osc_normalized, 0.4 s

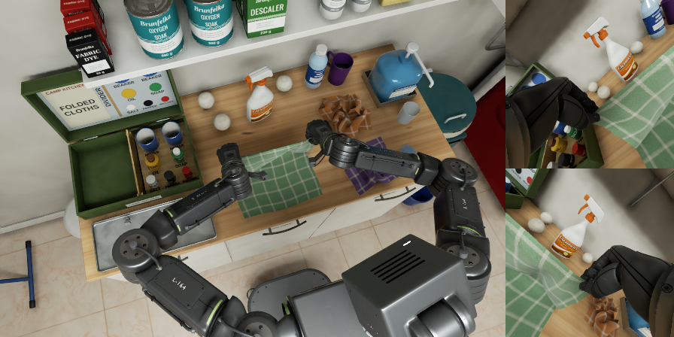R 564 -123 1086, 24 1 -97, 97 6 24, 0, tips 13 27 104, 19 40 105, 6 39 105, -11 39 102, -23 40 92. L 565 131 1087, 24 -2 -97, -97 7 -24, 0, tips 13 -28 104, 18 -39 105, 5 -39 106, -11 -38 102, -23 -40 91. Base. Camera 141 207 2077, 35 -12 -93, -29 -96 1

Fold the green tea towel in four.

[-0.187, -0.019, -0.191, 0.005, -0.024, -0.002, 1.00, 0.000, 0.000, 0.000, 0.000, 0.000, 0.000, 0.000, 0.000, 0.000, 0.000, 0.000, 0.000, 0.000, 0.000, 0.000, -0.187, -0.021, -0.191, 0.000, -0.020, -0.008, 1.00, 0.000, 0.000, 0.000, 0.000, 0.000, 0.000, 0.000, 0.000, 0.000, 0.000, 0.000, 0.000, 0.000, 0.000, 0.000, 0.000, 0.000, 0.000]
